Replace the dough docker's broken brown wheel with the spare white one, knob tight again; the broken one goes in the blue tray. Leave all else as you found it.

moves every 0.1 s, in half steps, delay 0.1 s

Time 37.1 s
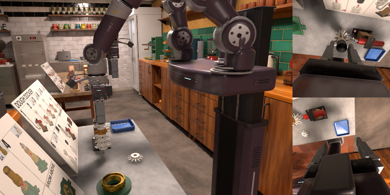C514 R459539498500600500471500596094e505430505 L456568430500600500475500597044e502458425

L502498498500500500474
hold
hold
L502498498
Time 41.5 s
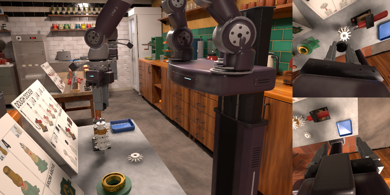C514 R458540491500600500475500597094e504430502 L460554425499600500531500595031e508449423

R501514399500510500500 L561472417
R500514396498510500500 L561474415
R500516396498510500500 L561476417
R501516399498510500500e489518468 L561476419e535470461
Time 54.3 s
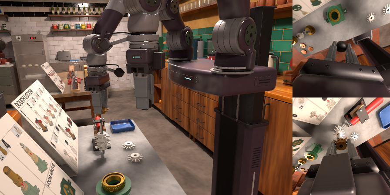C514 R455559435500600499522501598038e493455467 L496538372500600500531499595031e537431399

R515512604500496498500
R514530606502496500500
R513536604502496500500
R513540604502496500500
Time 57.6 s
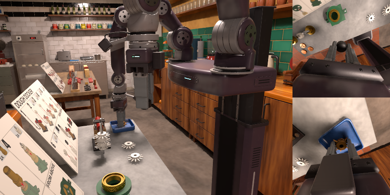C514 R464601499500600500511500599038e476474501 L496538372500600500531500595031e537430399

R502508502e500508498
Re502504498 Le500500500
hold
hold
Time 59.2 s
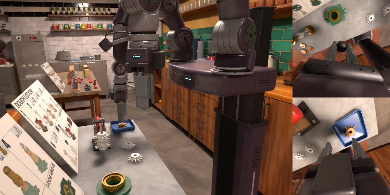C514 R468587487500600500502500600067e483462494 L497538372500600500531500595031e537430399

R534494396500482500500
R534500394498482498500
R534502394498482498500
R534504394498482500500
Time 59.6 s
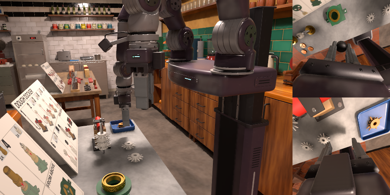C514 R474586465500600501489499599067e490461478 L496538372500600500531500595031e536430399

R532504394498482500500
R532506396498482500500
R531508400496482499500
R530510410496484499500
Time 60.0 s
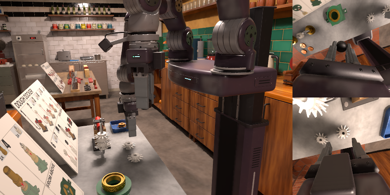C514 R481587443499600502477498597067e498465464 L496538372500600500531500595031e537430399

R525512423498486498500
R519514438498490498500
R516516452498492500500
R511516469
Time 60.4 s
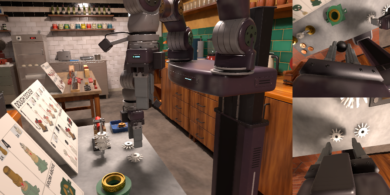C514 R485590427500600502468499595067e503470455 L496538372500600500531500595031e537430399

R507512485
R503506494
R502502500498500500500
hold
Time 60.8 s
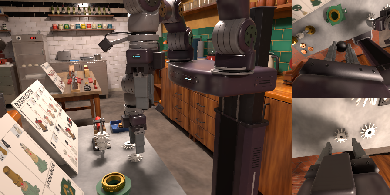C514 R486593424500600501467499594067e504474452 L496538372500600500531500595031e537430399

hold
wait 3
R501500504
hold
hold
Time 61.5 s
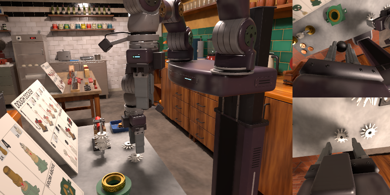C514 R486593424500600501467499594067e504474452 L496538372500600500531500595031e537430399

hold
R498510502500500500507
R494522501
R491528503498500500500
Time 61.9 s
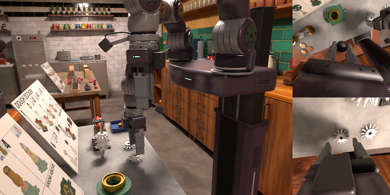C514 R486595424500600501467499594074e503475452 L497538372500600500531500595031e537430399

R493528503
R498528502498500502500
R500526502
R502520502
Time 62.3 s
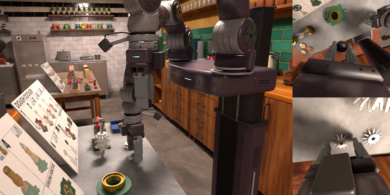C514 R484601424500600500467500594074e501481451 L496538372500600500531500595031e537430399

R502512502
R502506502
hold
hold
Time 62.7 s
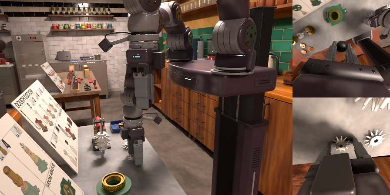C514 R484604424500600500467500594074e501484450 L496538372500600500531500595031e537430399

hold
R502498502500500500475
hold
hold
hold
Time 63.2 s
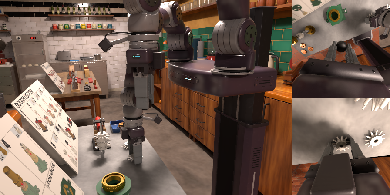C514 R484604424500600500467500594056e501484450 L496538372500600500531500595031e537430399

R500482502
R500456502
R500430502500500500490
R500410502
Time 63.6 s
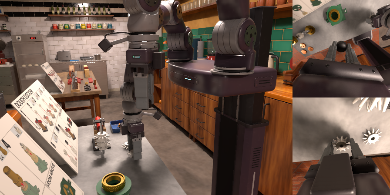C514 R484598424500600499467501594056e502480451 L496538372500600500531500595031e537430399

R493400503500502500500
R487396506502504498500
R476400508
R462404510502502498500
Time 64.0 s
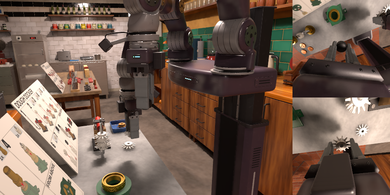C514 R482577424500600499468501595056e504464456 L497538372500600500531500595031e536430399

R445418513
R428436516500502500500
R422458517
R424476517502502500500
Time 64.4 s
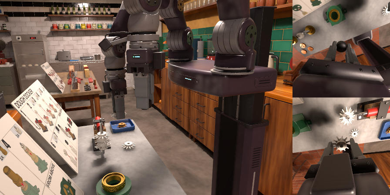C514 R469561427500600499470501595056e501454464 L496538372500600500531500595031e536430399

R434490515
R447502511500502502500
R464508510
R481512507
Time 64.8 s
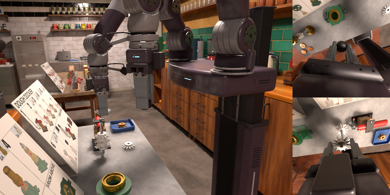C514 R456560430501600500471500596056e494457466 L496538372500600500531500595031e537430399

R493508503
R500504502
R502500502
hold
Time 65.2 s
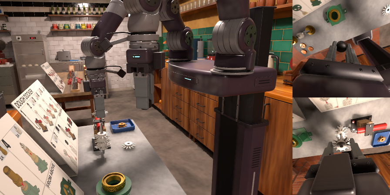C514 R454562430500600500471500596056e493459466 L496538372500600500531500595031e537430399

hold
R502504502
R502512502
R502518502
R502520502
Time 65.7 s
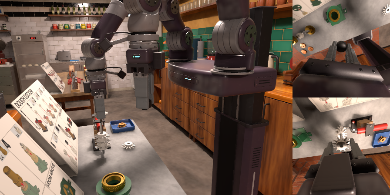C514 R454564430500600500471500596056e492460466 L496538372500600500531500595031e537430399

R502524502
R502526502
R502530502
R501534504
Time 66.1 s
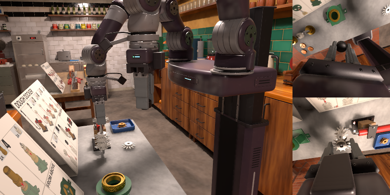C514 R454569430500600500471500596056e491463464 L496538372500600500531500595031e537430399

R502536502
R502532502
R502524502
R502516502
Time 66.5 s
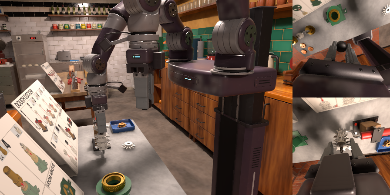C514 R454577430500600500471500596056e489468463 L496538372500600500531500595031e537430399

hold
hold
hold
R501500504500500500518
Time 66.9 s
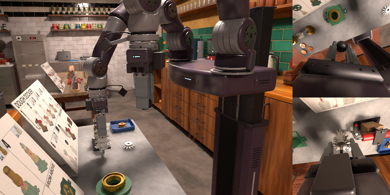C514 R454579430500600500471500596056e489470462 L497538372500600500531500595031e537430399

hold
hold
hold
R502486500
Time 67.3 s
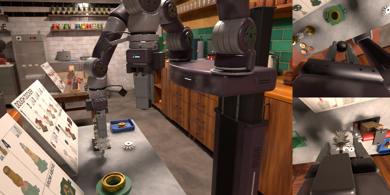C514 R454579430500600500471500596074e489470462 L496538372500600500531500595031e537430399

R502466500
R502442502
R500424502
R518432515500504500500
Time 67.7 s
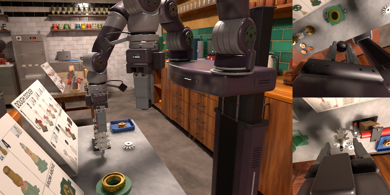C514 R454573430500600500471500596074e490465464 L496538372500600500531500595031e537430399

R548456539500512500500
R571490559502516498500
R576520564502518498500
R569550559500518498500
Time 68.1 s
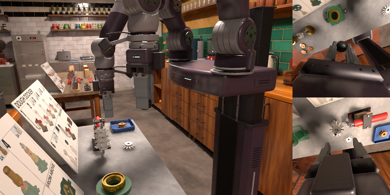C514 R463563437499600500478500597074e497454469 L496538372500600500531499595031e537430399

R557574548500516500500
R539582533502516500500
R525582521500514500500e489558484 Le500498500
R512570510500512500500
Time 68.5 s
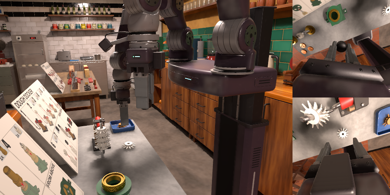C514 R475578446500600500490500599074e497458468 L496538372500600500531500595031e536430399

R507556507500510500500
R505542505
R503528505
R502514502
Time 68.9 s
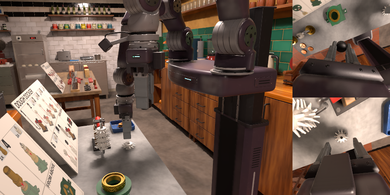C514 R476591447500600501497499600074e495468465 L496538372500600500531500595031e536430399

hold
R502500502500502500500
R502500502
hold
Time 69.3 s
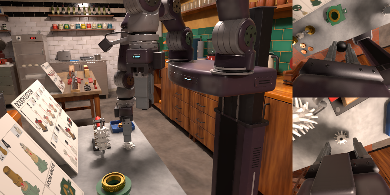C514 R477593447500600501497499600074e494470465 L496538372500600500531500595031e536430399

hold
R500518502498500502500
R500538502
R502544502
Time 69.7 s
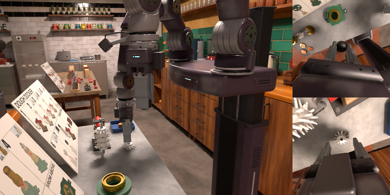C514 R476594447500600500498500600074e494472465 L496538372500600500531500595031e536430399

R502536502
R500526502
R500516502
hold
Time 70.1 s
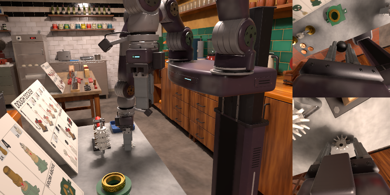C514 R476603448500600500498500600074e492479463 L496538372500600500531500595031e536430399

R502500500
hold
hold
R502498502500500500475
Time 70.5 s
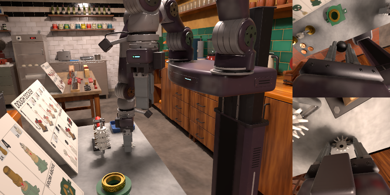C514 R476604447500600500498500600074e492480463 L496538372500600500531500595031e536430399

hold
hold
hold
R502494502
R502472502
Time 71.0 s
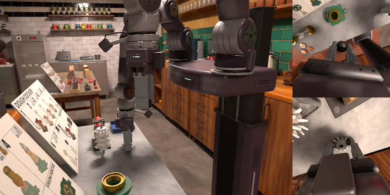C514 R476604447500600500498500600056e492480463 L496538372500600500531500595031e536430399

R500446502500500500490
R500422500
R498406500500498500500
R495400495
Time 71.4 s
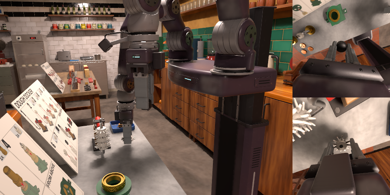C514 R476594447499600499498501600056e494471465 L496538372500600500531500595031e536430399

R489400492
R478402484
R468410476500500498500
R454426464
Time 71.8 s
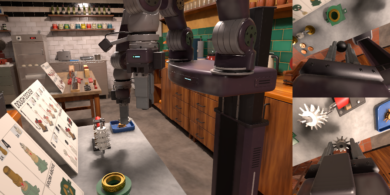C514 R474573445499600499497501600056e499455470 L497538372500600500531500595031e536430399

R445444454
R443466454
R446482458500498500500
R455496466
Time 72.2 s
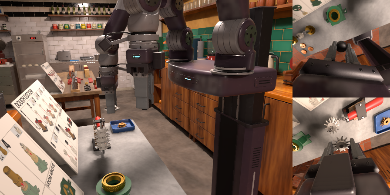C514 R463560437500600500497500600056e498453470 L496538372500600500531500595031e536430399

R466506474
R480510484
R493510495
R498506500
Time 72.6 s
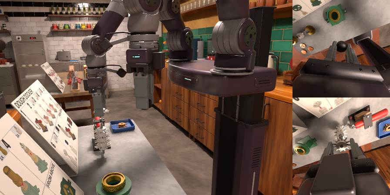C514 R455561431500600500496500600056e493458467 L496538372500600500531500595031e536430399

hold
hold
hold
R502506502
R502512502
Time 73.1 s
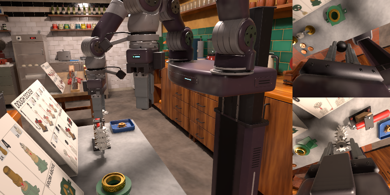C514 R454562430500600500496500600056e493460466 L496538372500600500531500595031e536430399

R502516502
R502518502
R504522503
R504524503
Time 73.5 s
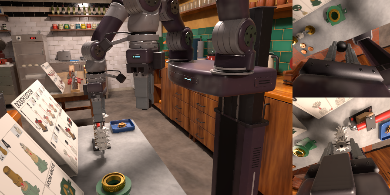C514 R454566430500600500496500600056e492461465 L496538372500600500531500595031e536430399

R502526502
R500526502
R502522502
R502514502
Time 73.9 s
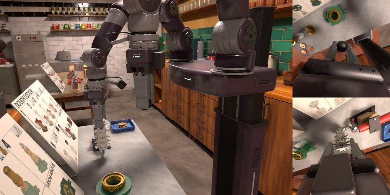C514 R454572430500600500496500600056e491465464 L496538372500600500531500595031e537430399

R502506502
R502502502
hold
hold
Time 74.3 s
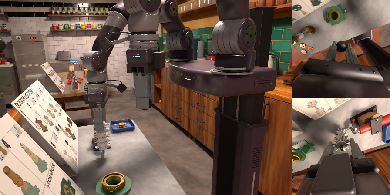C514 R454574430500600500496500600056e490467464 L497538372500600500531500595031e536430399

R502498502
hold
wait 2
R502498502500500500518
hold
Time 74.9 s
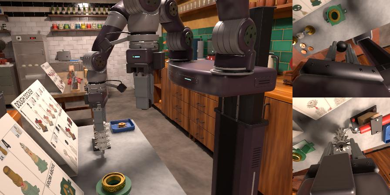C514 R454574430500600500496500600056e490467464 L496538372500600500531500595031e536430399

hold
hold
R502494502
R502482502
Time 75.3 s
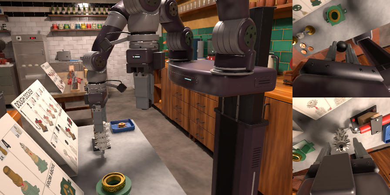C514 R454574430500600500496500600074e490467464 L496538372500600500531500595031e536430399

R502466502 L496500511
R502454502 L482506531
R502444513 L467512553
R502430535 L451518571
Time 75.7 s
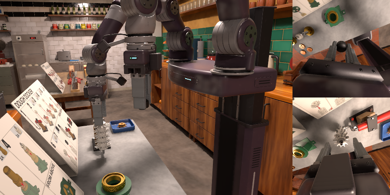C514 R454566430500600500496500600074e492462465 L494539376501600500531500595031e535430400

R502428561 L443520582
R504442584 L442522588
R505460598 L442522587
R507468603 L443522586
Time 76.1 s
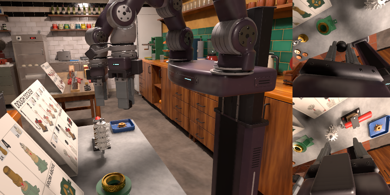C514 R455553444500600499496501600074e495450474 L482544393501600499531500595031e527434406

R505470602 L441522585
R505470602 L440524587
R506470605 L441524585
R506470605 L443524584
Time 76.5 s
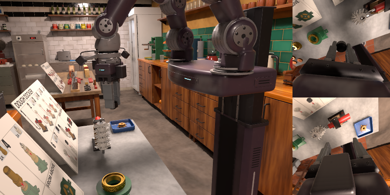C514 R456547465500600499496501600074e499441487 L470550411501600499531500595031e517439414

R505472602 L448526578500498502500
R506474596 L456530567
R505476586 L465532551502500502500
R504478572502500500500 L475532536
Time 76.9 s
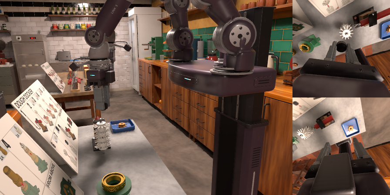C514 R457541486500600499496501600074e504435499 L459556426501600499530501595031e508447423

R504482560 L484530524
R504486545 L492524511
R505490531 L500516502
R501492516
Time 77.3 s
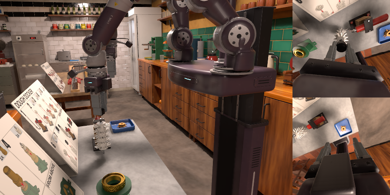C514 R457538498500600499496501600074e507433505 L456562430500600499530501595031e504453426

R501496504 L502500498
hold
hold
L502498500
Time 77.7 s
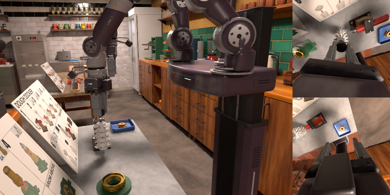C514 R457538499500600500496500600074e508432506 L456563430500600499530500595031e503454426

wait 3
R502498498 L503498496
R505498497
hold
hold
